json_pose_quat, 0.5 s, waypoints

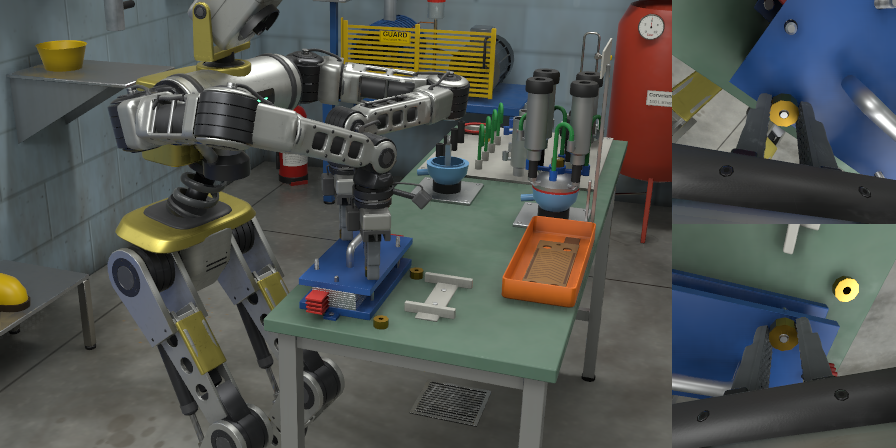R 411 -38 60, 0 0 -100, 68 -74 0, 24. L 269 77 61, 0 0 -100, 68 -73 0, 24. Base. Camera 1244 -1232 708, -57 74 -36, 80 61 0
{"right": {"position": [0.411, -0.038, 0.060], "rotation": [0.002, -0.932, -0.363, 0.001], "gripper": 0.024}, "left": {"position": [0.269, 0.077, 0.061], "rotation": [0.000, -0.930, -0.368, 0.000], "gripper": 0.024}, "base": [0.000, 0.000, 0.000]}

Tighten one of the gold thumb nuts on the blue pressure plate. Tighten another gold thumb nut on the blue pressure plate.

{"right": {"rotation": [-0.001, -0.976, 0.218, 0.001], "gripper": 0.000}, "left": {"rotation": [0.000, -0.976, 0.216, 0.000], "gripper": 0.000}}
